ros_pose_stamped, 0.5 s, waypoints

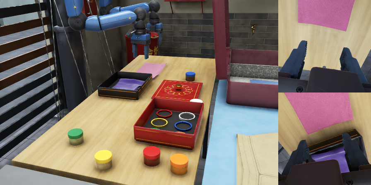R 366 -51 130, -1 0 -100, 98 -21 -1, 63. L 365 230 143, 0 0 -100, -100 0 0, 63. Base. Camera 846 -1422 526, -31 86 -39, 94 33 -4
right_pose: {position: {x: 0.3655, y: -0.0513, z: 0.1296}, orientation: {x: -0.777, y: -0.630, z: 0.003, w: 0.001}}
right_gripper: {position: 0.0631}
left_pose: {position: {x: 0.3651, y: 0.2302, z: 0.1430}, orientation: {x: -0.707, y: 0.707, z: 0.001, w: 0.001}}
left_gripper: {position: 0.0628}
base: {forward: 0.0000, left: 0.0000, turn_left: 0.000}

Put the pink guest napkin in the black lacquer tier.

right_pose: {position: {x: 0.3704, y: 0.0145, z: 0.0888}, orientation: {x: -0.942, y: -0.335, z: 0.000, w: 0.001}}
left_pose: {position: {x: 0.3656, y: 0.2305, z: 0.1427}, orientation: {x: -0.707, y: 0.707, z: 0.001, w: 0.001}}
base: {forward: 0.0000, left: 0.0001, turn_left: 0.000}
